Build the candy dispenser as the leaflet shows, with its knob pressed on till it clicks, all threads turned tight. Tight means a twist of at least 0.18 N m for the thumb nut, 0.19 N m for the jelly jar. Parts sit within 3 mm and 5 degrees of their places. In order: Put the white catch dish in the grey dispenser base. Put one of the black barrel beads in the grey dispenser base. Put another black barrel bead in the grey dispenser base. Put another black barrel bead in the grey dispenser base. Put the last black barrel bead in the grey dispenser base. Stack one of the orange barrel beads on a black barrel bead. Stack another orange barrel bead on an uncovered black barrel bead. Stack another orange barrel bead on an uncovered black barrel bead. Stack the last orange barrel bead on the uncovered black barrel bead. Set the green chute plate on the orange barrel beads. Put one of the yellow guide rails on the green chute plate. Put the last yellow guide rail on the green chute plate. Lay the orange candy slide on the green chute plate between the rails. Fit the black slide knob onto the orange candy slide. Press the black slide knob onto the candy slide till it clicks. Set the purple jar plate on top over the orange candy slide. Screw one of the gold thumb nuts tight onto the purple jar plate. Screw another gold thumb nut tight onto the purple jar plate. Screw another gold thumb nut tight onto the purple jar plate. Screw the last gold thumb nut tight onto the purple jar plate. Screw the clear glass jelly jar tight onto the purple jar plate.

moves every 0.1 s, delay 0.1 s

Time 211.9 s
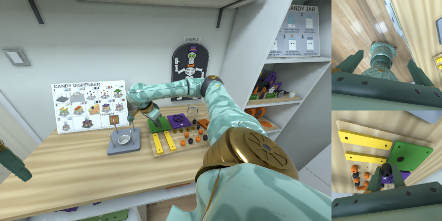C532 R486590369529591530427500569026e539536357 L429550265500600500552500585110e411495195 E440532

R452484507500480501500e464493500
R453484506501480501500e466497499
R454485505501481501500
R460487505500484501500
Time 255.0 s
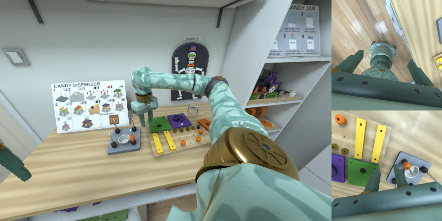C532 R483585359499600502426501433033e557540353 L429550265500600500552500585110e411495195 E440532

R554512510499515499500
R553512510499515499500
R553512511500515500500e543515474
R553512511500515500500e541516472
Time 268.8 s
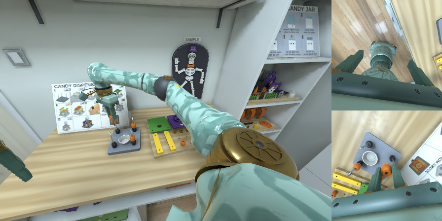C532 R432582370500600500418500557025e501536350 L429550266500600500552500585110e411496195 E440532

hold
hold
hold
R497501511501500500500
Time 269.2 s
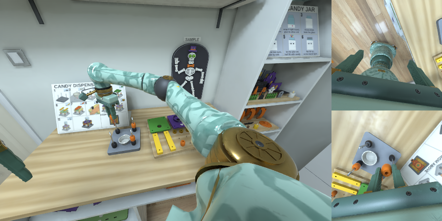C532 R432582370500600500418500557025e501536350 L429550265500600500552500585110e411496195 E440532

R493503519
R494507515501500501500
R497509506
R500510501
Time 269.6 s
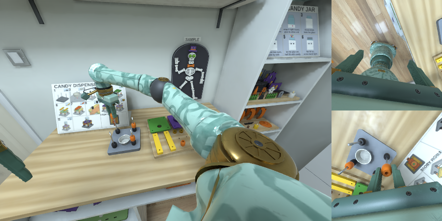C532 R430585376500600501418499557025e497538349 L429550265500600500552500585110e411496195 E440532

R501511499
R500519500
R500528501e501511502
R500531500e501512502
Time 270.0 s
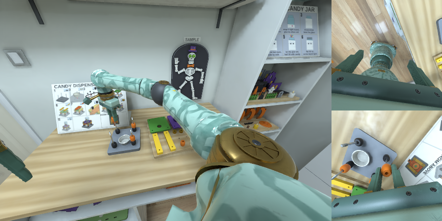C532 R430594376500600501418499557024e498541349 L429550265500600500552500585110e411495195 E440532

R501531500
R501524500
R501517500
R500508500
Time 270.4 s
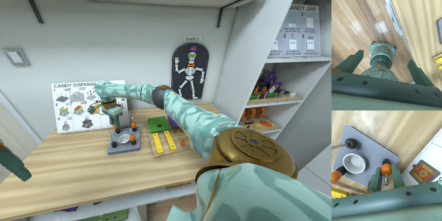C532 R431602376500600501418499557024e498546349 L429549265500600500552500585110e411495195 E440532

R500503500
hold
hold
R501500500500500500510
R501500500500500500509
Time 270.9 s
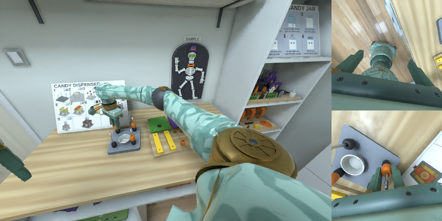C532 R430603376500600501418499557029e498546349 L429550265500600500552500585110e411495195 E440532

hold
R500499499
R500490499
R500476500
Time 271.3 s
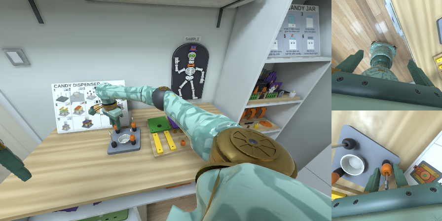C532 R431602376500600501418499557033e498546349 L429550265500600500552500585110e411495195 E440532

R502461500
R504451499500501500500
R515455496500504499500
R533471491500509499500
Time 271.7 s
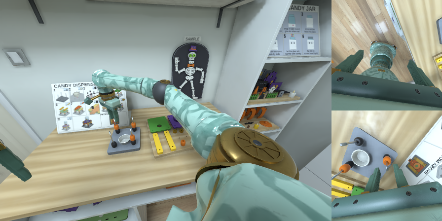C532 R433585375500600502419499558033e501538350 L429550265500600500552500585110e412495195 E440532

R548490488499513499500
R555502487499515500500e558497516
R556509487499515499500e558500511
R555511486499515499500e558502506
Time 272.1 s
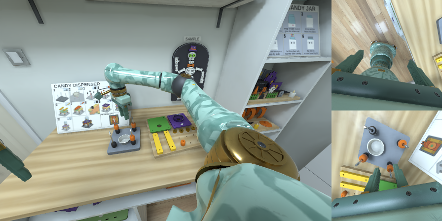C532 R453584370499600502432498573033e524536356 L429550265500600500552500585110e411495195 E440532

R556512485499515499500
R555511486499516499500
R555511486498516499500
R555511486498515499500
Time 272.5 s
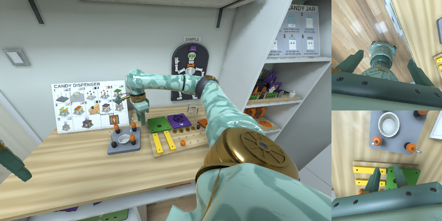C532 R475588364500600501450499586033e547539356 L429550265500600500552500585110e411496195 E440532

R555511486499515499500
R555511486500515499500
R555511486499515499500
R555511487499515499500
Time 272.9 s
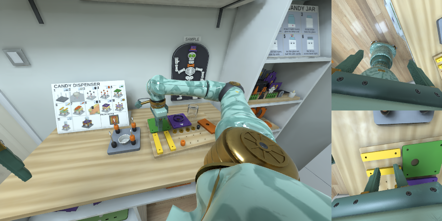C532 R497593358500600501469499595033e568543348 L429550265500600500552500585110e411496195 E440532

R555511487499515499500e551513468
R555510486499515500500e550516462
R547513488499513500500
R533517491500510499500
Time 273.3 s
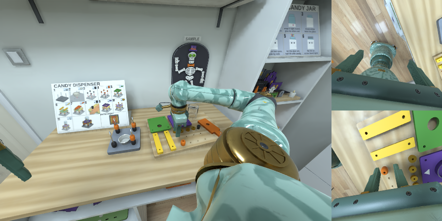C532 R518597353499600500489500599033e588549334 L429550265500600500552500585110e411495195 E440532

R519517495500505499500
hold
hold
hold
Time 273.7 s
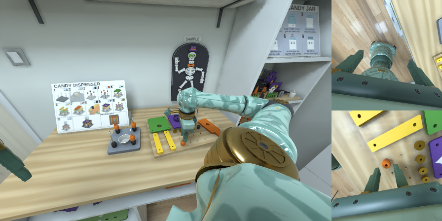C532 R523602352500600500493500600033e592550329 L429550265500600500552500585110e411495195 E440532

R500511499500501499500
R500522499
R501525500501501500500e500507499
R501519500e500508499
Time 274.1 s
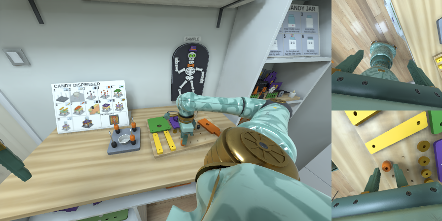C532 R523609351501600500494500600033e592551330 L429550265500600500552500585110e411495195 E440532

R500510499
R500503499500500500500
R500500500
hold
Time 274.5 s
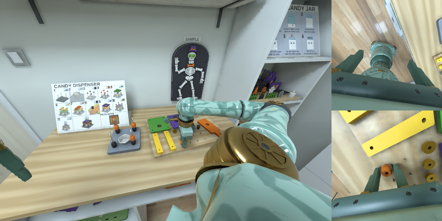C532 R523612351501600501495499600033e591552330 L429550265500600500552500585110e411495195 E440532

hold
R501499500500500500484
hold
hold
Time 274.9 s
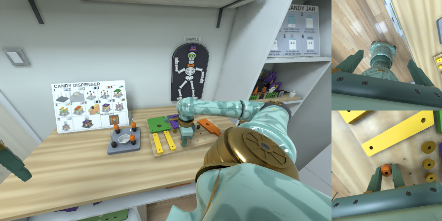C532 R523612352501600500495500600025e591552329 L429550265500600500552500585110e411495195 E440532

hold
R500497499
R499485499500500500490
R496471500
R486463501
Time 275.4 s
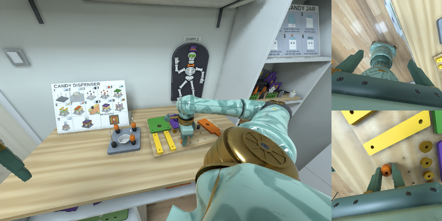C532 R523606352501600501495499600025e591550330 L429550265500600500552500585110e411495195 E440532

R473463502500499500500
R460471503499498500500
R451479504499498500500
R447484504500497500500
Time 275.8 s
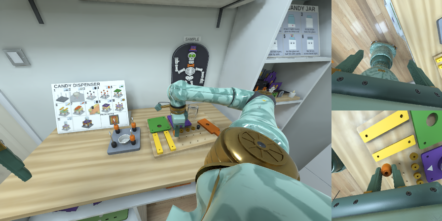C532 R508593353501600500493500600025e578545342 L429550265500600500552500585110e411495195 E440532

R447485504
R448485504500498500500
R448485504500498500500e449489521
R448485504500498501500e449487515
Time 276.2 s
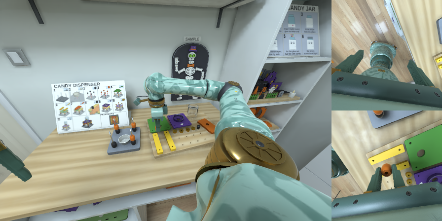C532 R486587355501600500490501599025e556541353 L429550265500600500552500585110e411495195 E440532

R448485505501498501500
R449486505500498501500
R448485505500497501500
R448485505
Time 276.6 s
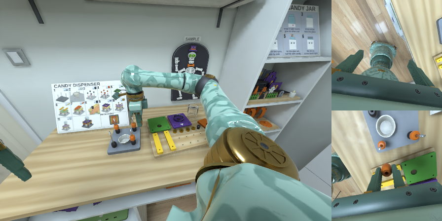C532 R464581358501600499486501599025e535536357 L429550265500600500552500585110e411495195 E440532

R447486505501498501500
R447488505501498501500
R450493504501498501500
R465506503501498501500
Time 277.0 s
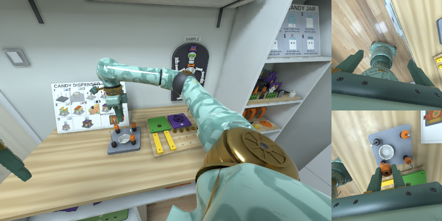C532 R443576360501600499484501599025e513532354 L429550265500600500552500585110e412495195 E440532

R481517503
R494515503
hold
hold
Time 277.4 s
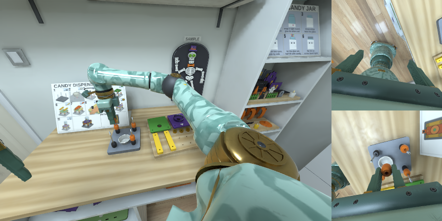C532 R437581360501600500483500598025e508535353 L429550265500600500552500585110e411495195 E440532

hold
R499500487
R496501476
R495502472501500500500
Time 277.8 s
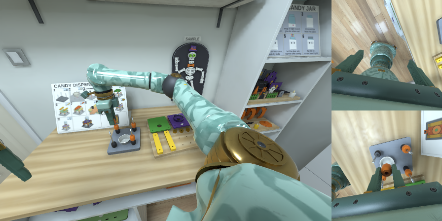C532 R437582356500600500483500598025e508535353 L429550265500600500552500585110e411495195 E440532

R496504477
R498507486
R500509495
R500510499
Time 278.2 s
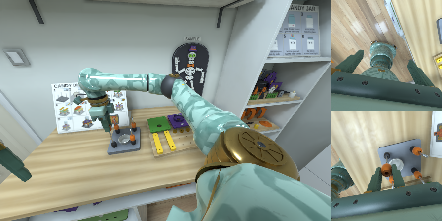C532 R435584350500600501483499598025e507536352 L429550265500600500552500585110e411495195 E440532

R500512500
R501519500
R501526500
R501531500
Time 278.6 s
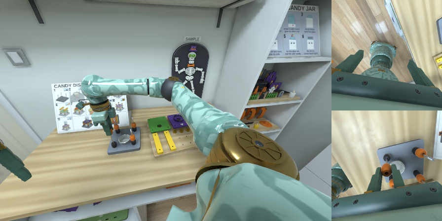C532 R435592350500600501483499598024e507540353 L429550265500600500552500585110e411495195 E440532

R501530500
R501525500
R501517500
R500509500
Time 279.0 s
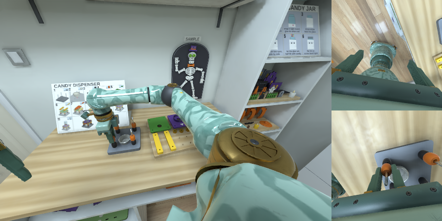C532 R435603350500600501483499598024e507545353 L429550265500600500552500585110e411495195 E440532

hold
hold
hold
R501500500500500500510
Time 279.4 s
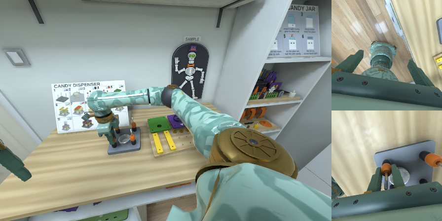C532 R435603350500600501483499598024e507546353 L429550265500600500552500585110e411495195 E440532

R501500500500500500509
hold
R500499499
R500491499
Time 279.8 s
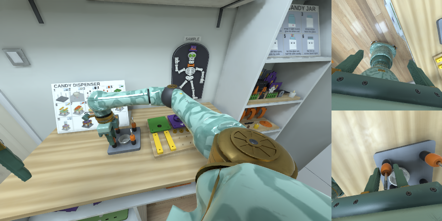C532 R435603350501600501483499598033e507546353 L429550265500600500552500585110e411495195 E440532

R500476500
R500460500
R500449500
R508453506500499500540
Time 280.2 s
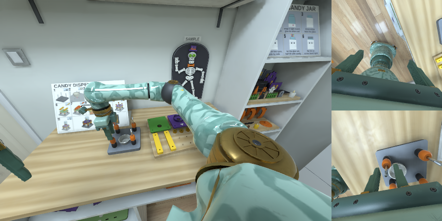C532 R435589350500600501483499598033e507539353 L429550265500600500552500585110e411495195 E440532

R522469519500498500540
R534487530500498500540
R540499535500498500520
R542505536500497500500
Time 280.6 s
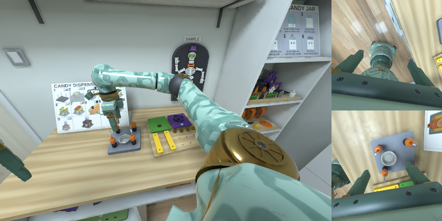C532 R449582362500600501480499598094e518536356 L429550265500600500552500585110e411495195 E440532

R543506537500497500500
R543506536500497500500
R543507537500497500500
R543507537500497500500
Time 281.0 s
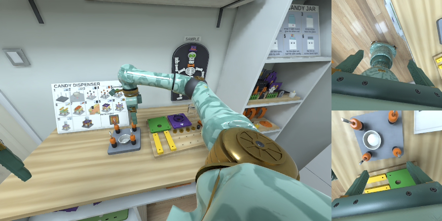C532 R467585377499600500475500597094e534540357 L429550265500600500552500585110e411495195 E440532

R542506536500497500500
R542507537500497500500
R540511536500497500500
R533517529
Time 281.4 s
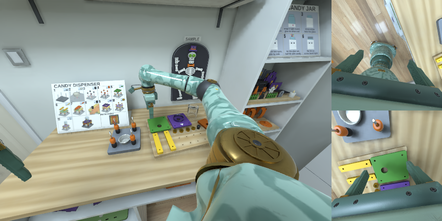C532 R483588390499600500471500596094e546542356 L429550265500600500552500585110e411495195 E440532

R521523517501499500500
R509521507
R503511502
hold
